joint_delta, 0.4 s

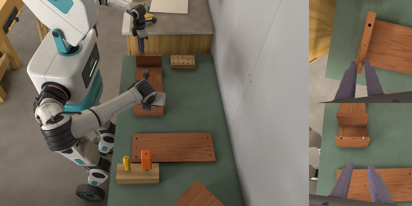R joints 136 43 -126 108 -40 59 135, 420 -98 284, 0 46 -89, 100 0 1, 34. L joints 91 102 -89 132 -89 91 59, 276 420 141, 1 0 -100, 50 -87 0, 18. Torso joints 368. Base. Camera 544 -787 1180, -10 61 -78, 99 15 -1

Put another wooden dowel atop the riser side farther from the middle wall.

L482349528282500513432500 B500500500
